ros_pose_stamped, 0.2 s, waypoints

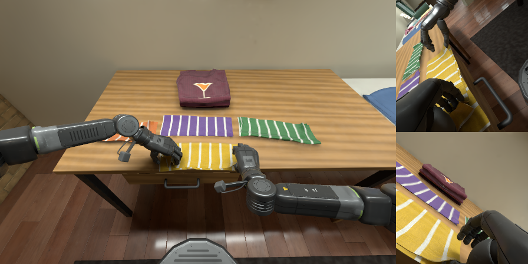R 432 -148 836, 48 -1 -88, 88 -1 48, 35, tips 15 22 124, 21 72 125, 4 72 125, -12 71 121, -27 74 109. L 433 124 816, 0 0 -100, 0 100 0, 58, tips 15 -12 125, 21 -86 124, 4 -84 125, -12 -81 121, -28 -82 110. Base. Head 0 46. Camera 95 0 1377, 66 0 -75, 0 -100 0
right_pose: {position: {x: 0.4319, y: -0.1482, z: 0.8365}, orientation: {x: 0.691, y: 0.680, z: 0.174, w: 0.175}}
right_gripper: {position: 0.0350}
right_thumb: {thumb_x: 0.0151, thumb_y: 0.0217, thumb_z: 0.1244}
right_index: {index_x: 0.0208, index_y: 0.0715, index_z: 0.1253}
right_middle: {middle_x: 0.0043, middle_y: 0.0718, middle_z: 0.1252}
right_ring: {ring_x: -0.0123, ring_y: 0.0714, ring_z: 0.1213}
right_little: {little_x: -0.0275, little_y: 0.0740, little_z: 0.1089}
left_pose: {position: {x: 0.4325, y: 0.1245, z: 0.8162}, orientation: {x: 0.000, y: -1.000, z: 0.001, w: 0.001}}
left_gripper: {position: 0.0578}
left_thumb: {thumb_x: 0.0148, thumb_y: -0.0122, thumb_z: 0.1246}
left_index: {index_x: 0.0207, index_y: -0.0863, index_z: 0.1239}
left_middle: {middle_x: 0.0043, middle_y: -0.0836, middle_z: 0.1246}
left_ring: {ring_x: -0.0124, ring_y: -0.0812, ring_z: 0.1213}
left_little: {little_x: -0.0275, little_y: -0.0824, little_z: 0.1096}
base: {forward: 0.0000, left: 0.0000, turn_left: 0.000}
head: {pan: 0.000, tilt: 0.799}

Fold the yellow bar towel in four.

right_pose: {position: {x: 0.4266, y: -0.1482, z: 0.8396}, orientation: {x: 0.690, y: 0.680, z: 0.175, w: 0.175}}
right_gripper: {position: 0.0344}
right_thumb: {thumb_x: 0.0152, thumb_y: 0.0214, thumb_z: 0.1246}
right_index: {index_x: 0.0207, index_y: 0.0717, index_z: 0.1253}
right_middle: {middle_x: 0.0042, middle_y: 0.0723, middle_z: 0.1252}
right_ring: {ring_x: -0.0123, ring_y: 0.0716, ring_z: 0.1213}
right_little: {little_x: -0.0274, little_y: 0.0743, little_z: 0.1088}
left_pose: {position: {x: 0.4328, y: 0.1287, z: 0.8160}, orientation: {x: 0.001, y: -1.000, z: 0.001, w: 0.001}}
left_gripper: {position: 0.0541}
left_thumb: {thumb_x: 0.0152, thumb_y: -0.0117, thumb_z: 0.1240}
left_index: {index_x: 0.0206, index_y: -0.0813, index_z: 0.1251}
left_middle: {middle_x: 0.0043, middle_y: -0.0816, middle_z: 0.1252}
left_ring: {ring_x: -0.0124, ring_y: -0.0814, ring_z: 0.1212}
left_little: {little_x: -0.0272, little_y: -0.0829, little_z: 0.1095}
base: {forward: 0.0001, left: 0.0003, turn_left: 0.000}
